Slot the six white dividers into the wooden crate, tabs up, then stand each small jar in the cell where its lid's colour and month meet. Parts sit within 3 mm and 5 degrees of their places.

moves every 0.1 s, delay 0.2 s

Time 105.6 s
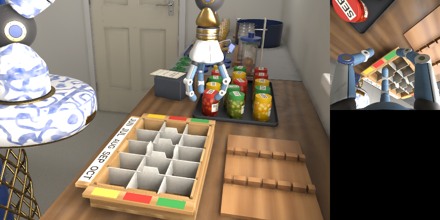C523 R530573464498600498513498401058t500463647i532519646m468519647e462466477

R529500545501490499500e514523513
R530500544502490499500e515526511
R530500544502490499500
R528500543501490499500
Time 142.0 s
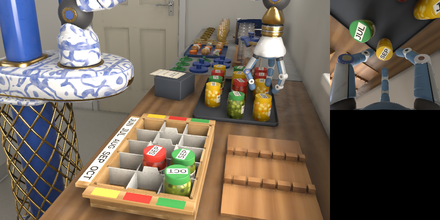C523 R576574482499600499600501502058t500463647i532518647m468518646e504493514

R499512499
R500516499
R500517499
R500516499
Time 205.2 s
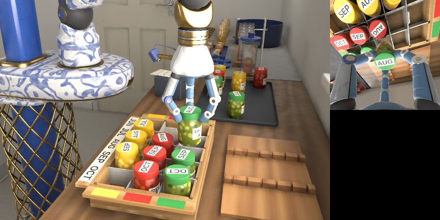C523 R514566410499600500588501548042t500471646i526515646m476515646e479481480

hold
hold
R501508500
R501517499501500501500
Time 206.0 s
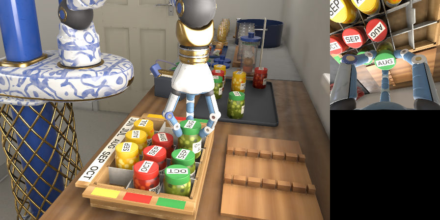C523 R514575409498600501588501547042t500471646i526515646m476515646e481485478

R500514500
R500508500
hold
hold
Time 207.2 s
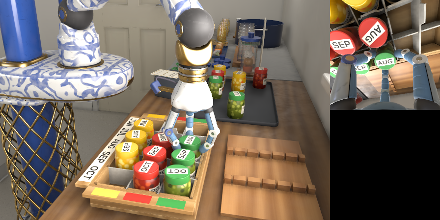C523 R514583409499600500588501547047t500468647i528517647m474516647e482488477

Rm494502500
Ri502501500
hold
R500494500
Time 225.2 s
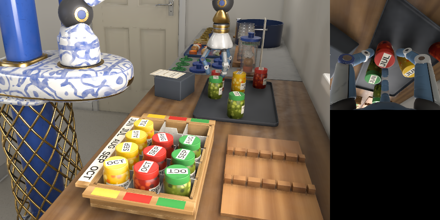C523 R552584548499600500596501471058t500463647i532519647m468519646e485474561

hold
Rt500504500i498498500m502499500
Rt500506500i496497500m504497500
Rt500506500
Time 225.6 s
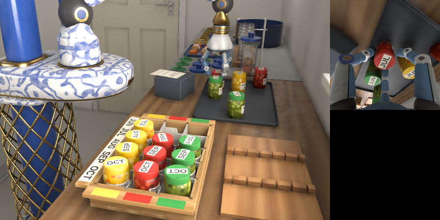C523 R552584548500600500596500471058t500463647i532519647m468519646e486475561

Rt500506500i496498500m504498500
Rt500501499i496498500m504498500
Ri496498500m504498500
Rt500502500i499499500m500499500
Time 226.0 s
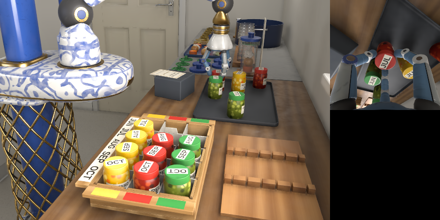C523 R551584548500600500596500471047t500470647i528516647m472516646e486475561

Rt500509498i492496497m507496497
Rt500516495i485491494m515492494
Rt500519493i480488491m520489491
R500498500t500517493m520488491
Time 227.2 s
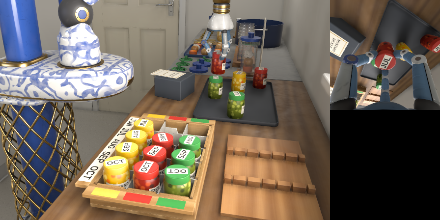C523 R550564545500600500595500468042t500473646i525516646m474516646e479466559

R481494452500512500500
R480498450499512501500
R480499451499513501500e499495487
R481499451500513500500e500496487
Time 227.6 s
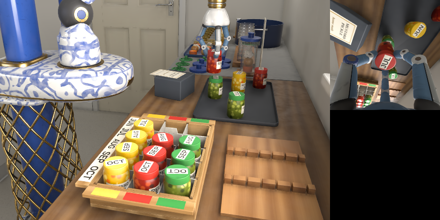C523 R543560526500600500588500452042t500473646i525516646m474516646e474460552

R481499451500513500500
R480500450499512500500
R480500451499512500500
R481499451499513500500
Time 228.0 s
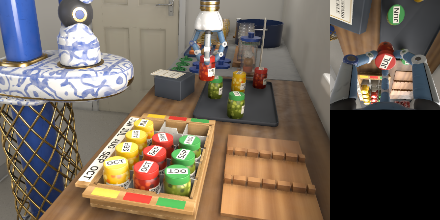C523 R534560505500600501576501436042t500473646i525516646m474516646e474458545

R481499451499513501500
R480499451500512501500
R480499450500512500500e509505481
R480499450499513500500
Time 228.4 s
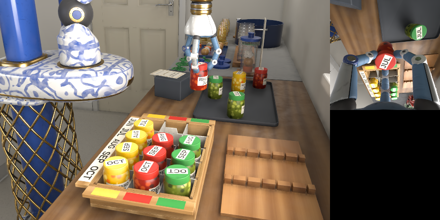C523 R525560483499600500563501422042t500473646i525516646m474516646e476458536

R481499451499513500500
R480499450499513500500
R480499450499512500500
R480500451499512500500t500516494i482487491m519487491
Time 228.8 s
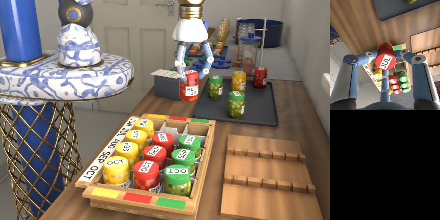C523 R516560461499600500547501411042t500472646i525515646m474516646e480460526

R481500451499513500500e510514470
R481501452499513500500e509516470
R484505460499510499500e507515472
R488509470500508499500
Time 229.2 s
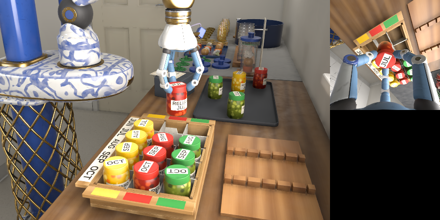C523 R507560439499600500528500404042t500472646i525515646m475516646e484465513

R493513483499505500500
R498515494499502500500m518486491
R499509500499501500500
R500503501
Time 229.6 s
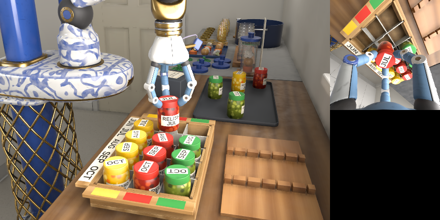C523 R502565428499600500519500402042t500472646i525515646m475516646e486472503

hold
hold
hold
hold
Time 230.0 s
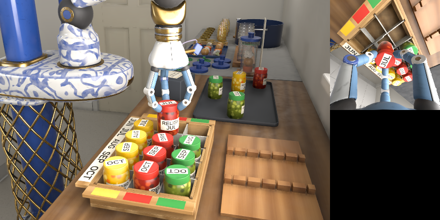C523 R502567428499600500518500402042t500472647i525515646m474515646e487473503

R500507501501500500500
R500515501
R500520500
R499521500
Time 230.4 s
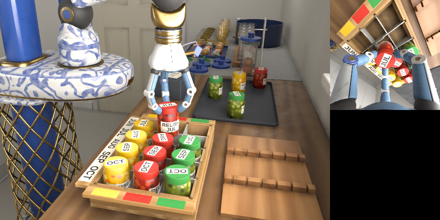C523 R502569429499600500518501402042t500472647i525515646m474515646e487473502

R499520500
R499517500
R500512501
R500507501
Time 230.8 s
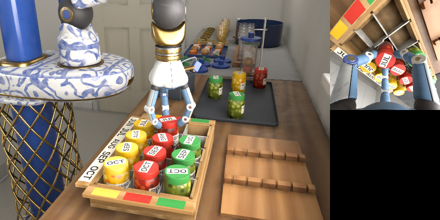C523 R502578428499600501518501402042t500472647i525515646m474515646e489477500

R500502500500500500500i483487492m518485491
hold
hold
R499500500t500513496i487490495m514489494
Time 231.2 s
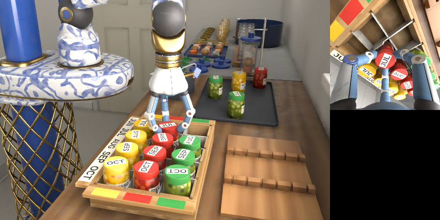C523 R502581429499600501518501402042t500472647i525515646m474515646e490478499

Rt500504499i496497499m505496499
R500499500t500499500i501500500m500501500
Ri501501500m499501500
Rt500499500i501501500m499501500
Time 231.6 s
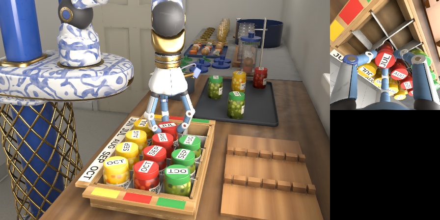C523 R502581429499600501518501402043t500471647i525515646m474515646e490478498

Rt500498500i502501500m498500500
Rt500493500i505502500m495502500
Ri505502500
Rt500496499m497502500
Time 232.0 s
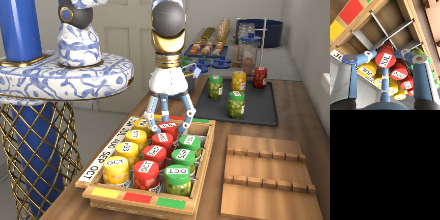C523 R502581429499600501518501402049t500468647i528517646m472517647e490478499

hold
R500498500
R500490500
R501483501
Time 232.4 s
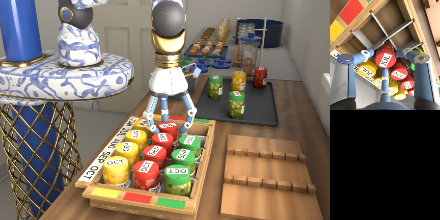C523 R502581429499600501518501402058t500463646i532518646m468519647e490478499

R507483508
R515487516e503495517
R524491526e506497524
R532495535
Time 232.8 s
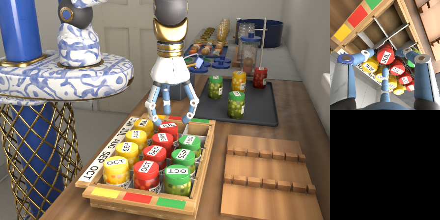C523 R504575431500600501518501402058t500463646i532519646m468519647e489476501

R535498540
R535500540
R535500539
R536500539
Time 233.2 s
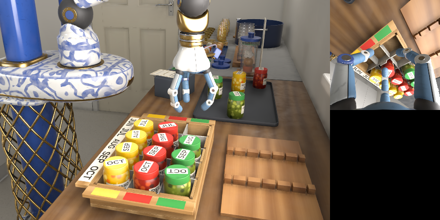C523 R518573446499600500518500402058t500463646i532519646m468519647e492474513

R536500539e508506525
R536500539
R535500539
R535500539
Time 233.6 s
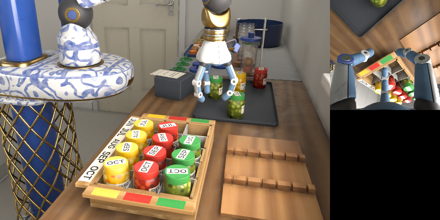C523 R535573463499600500518500402058t500463646i532519646m468519647e495475524

R535500539
R533501536
R525502528
R516503517
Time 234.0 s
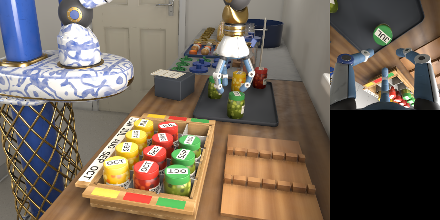C523 R550573480499600500518500402058t500463646i532519646m468519647e497479533

R508503508
R502501503
hold
hold
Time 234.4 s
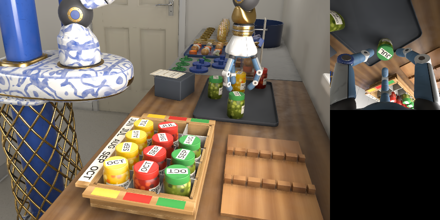C523 R556575487499600500518500402058t500463646i532519646m468519647e499482537

R500509498e504507502
R500519498
R500523499
R499520499
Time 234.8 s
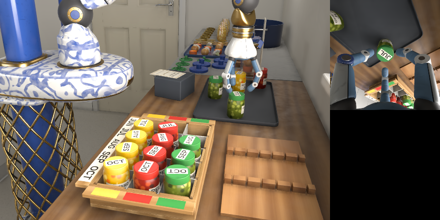C523 R556577487499600500518500402058t500463646i532519646m468519647e500483537

R499512499
hold
hold
hold
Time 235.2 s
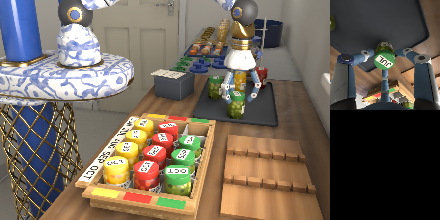C523 R556584486499600500518500402058t500463646i532519646m468519647e502487536

Rt500504500i496498500m504497500
hold
Rt500504500i496498500m504497500
Rt500504500i496498500m505498500
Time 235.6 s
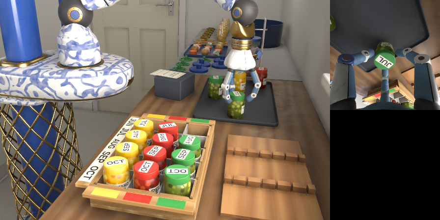C523 R556584486499600500518500402054t500465646i530518646m470517647e502487536

Rt500504500i496498500m505498500
Rt500499500i496498500m505498500
R500500500t500502499i497498499m503498499
Rt500509497i490494496m511494495
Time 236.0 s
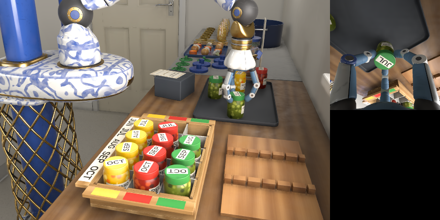C523 R556584487499600500518500402046t500468647i527516647m474515647e502487536

Rt500516495i482490492m518490492
Rt500517494i480489491m520489490
R500494500m519488491
R500484500i481488491
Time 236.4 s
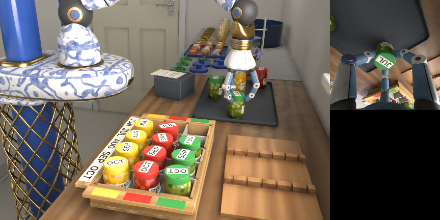C523 R556584487499600500518500402042t500470646i525515646m476514646e502487536

R499471500
R499460499
R496457493500501500500
R491463484500502500500
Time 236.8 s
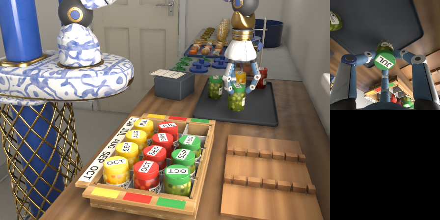C523 R556575487500600500518500402042t500470646i525515646m476514646e500484537

R484473473500504500500
R477484463500505501500e496494485
R473492456500505501500e498497481
R472497454500505500500e499498477
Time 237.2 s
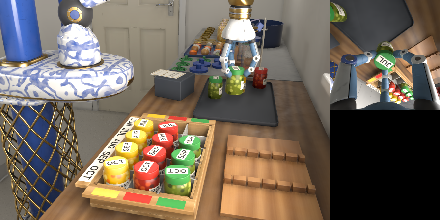C523 R551561478500600500514500401042t500470646i525515646m476514646e495476534

R471499453500505500500
R472499453499505500500
R472499454499505500500
R471499454500506500500
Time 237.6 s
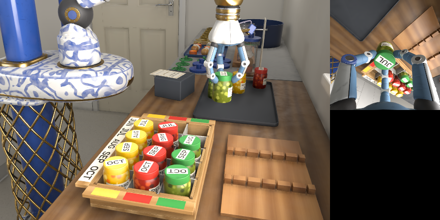C523 R538560458499600500506500400042t500470646i525515646m476514646e494475524

R472500453500506500500
R472501453499505500500e499509470
R474503458499505500500
R479506467499504500500
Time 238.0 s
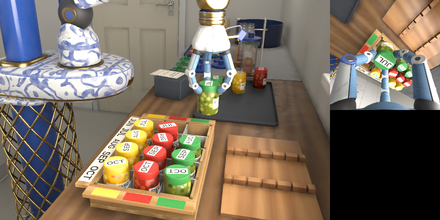C523 R526560437500600501497500400042t500470646i525515646m476514646e493476510

R486511479500503500500
R495515491
R499514498
hold
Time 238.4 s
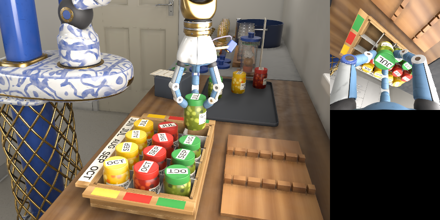C523 R518564425500600501492501400042t500470646i525515646m476514646e492480500

hold
hold
R500499500
R500501500
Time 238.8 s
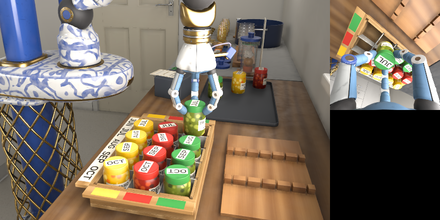C523 R517567424500600500492500400042t500470646i525515646m476514646e493482499

R499508500500500501500
R498516499501500501500i482487491m518487491
R499521499
R500522500
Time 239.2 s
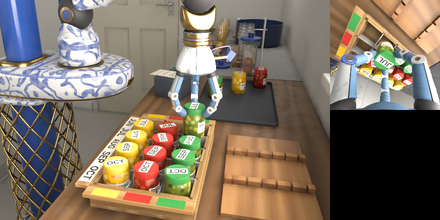C523 R517570424499600501492500400042t500470646i525515646m476514646e493483499

R500522501
R499520500
R499513499
R500508501e504506500
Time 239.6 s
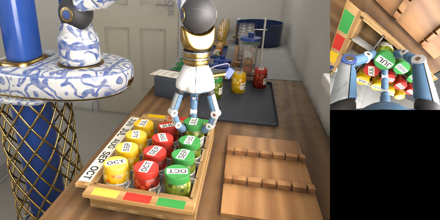C523 R517580424499600501492501400042t500470646i525514646m476514646e495487496

R500503501
hold
hold
hold
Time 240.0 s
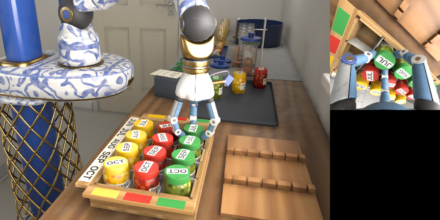C523 R517583424499600501492501400042t500470646i525514646m476514646e496489496

R500500500t500512496i486490494m514490494
Rt500504499i495497499m505497499
Rt500499500i501500500m499500500
Rt500499500i501501500m499501500
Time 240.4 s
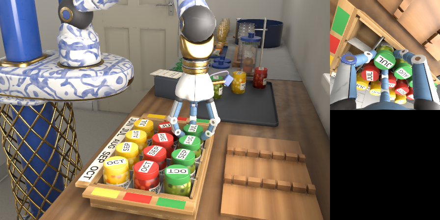C523 R517583424499600501492501400042t500469646i525515646m475514646e496489496

Rt500499500i502501500m499501500
Rt500498500i502501500m499501500
Rt500495500i504502500m495503500
Ri504502500m495503500
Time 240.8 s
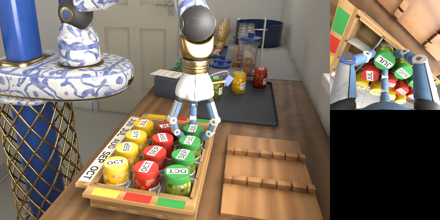C523 R517583424499600501492501400047t500467646i527516646m473515647e496489496

Rt500498500
Ri502501500
R500497500
R500489500
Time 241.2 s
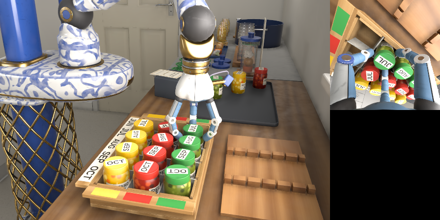C523 R517583424499600501492501400057t500463646i531518646m469518647e496489496

R500480503
R503478513500499500500
R507482525500497500500
R511489538500495500500
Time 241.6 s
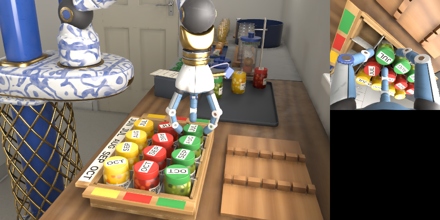C523 R517578425499600501492501400057t500463646i532518646m468518647e495487497

R513494549500494500500e500483538
R514497554500494500500e500485541
R515499555501494501500
R515500554501494501500
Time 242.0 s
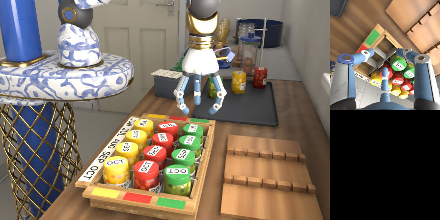C523 R522573443499600500500500400057t500463646i532518646m468518647e495479510

R514500553500494500500
R514500554500494500500
R515500554501494500500e493493533
R515500554501494500500e493496533
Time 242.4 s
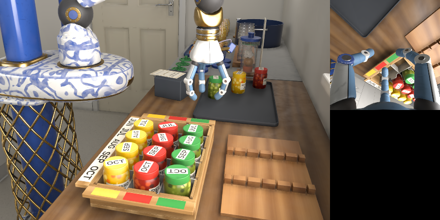C523 R529573467499600500509500400057t500463646i532518646m468518647e493473527

R515499554500494500500
R514499553500494500500
R514500553501494500500
R514500553501494500500
